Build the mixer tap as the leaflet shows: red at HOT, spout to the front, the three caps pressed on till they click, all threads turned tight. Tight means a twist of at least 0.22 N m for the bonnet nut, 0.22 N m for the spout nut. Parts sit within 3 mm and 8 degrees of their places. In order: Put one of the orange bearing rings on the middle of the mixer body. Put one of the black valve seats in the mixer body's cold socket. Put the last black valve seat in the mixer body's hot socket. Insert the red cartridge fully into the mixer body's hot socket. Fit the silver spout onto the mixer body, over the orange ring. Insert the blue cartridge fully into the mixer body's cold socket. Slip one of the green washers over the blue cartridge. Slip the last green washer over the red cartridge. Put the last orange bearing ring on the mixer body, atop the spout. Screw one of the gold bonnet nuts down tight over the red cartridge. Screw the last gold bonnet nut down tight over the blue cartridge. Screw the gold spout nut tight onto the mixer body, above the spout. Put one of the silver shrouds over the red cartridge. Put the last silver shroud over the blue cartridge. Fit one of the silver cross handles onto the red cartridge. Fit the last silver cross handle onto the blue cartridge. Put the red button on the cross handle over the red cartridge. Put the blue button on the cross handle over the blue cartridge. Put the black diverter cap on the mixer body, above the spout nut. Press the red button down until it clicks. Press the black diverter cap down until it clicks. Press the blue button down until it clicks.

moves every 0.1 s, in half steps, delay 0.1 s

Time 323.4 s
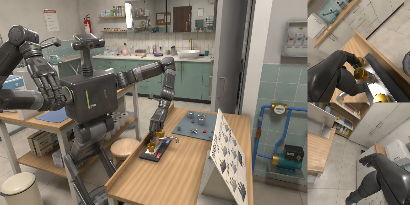C522 R409560425500600500572500431096t515488623i521606624m504606625r487607622l472604602e334565437 L498648507498600496541504591046t515484624i524423626m506423626r490460566l479461560e521573601

L500498500500460500500
L500498500500460500500
L498498503500460500500e478438478
L496500502500460500500e489472491
L496500502500456500500e506518510
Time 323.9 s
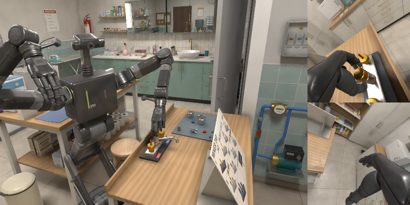C522 R408560424500600500572500431096t515488623i521606624m504606625r487607622l472604602e334565437 L498648507499600496513504599046t515484624i524423626m506423626r490460566l479461560e516560598

L500500500500454500500e519554523
L504496500498452499500e520562521
L504498500500454500500e519560511
L502498501500440500500e518560492
L500498500500416500500
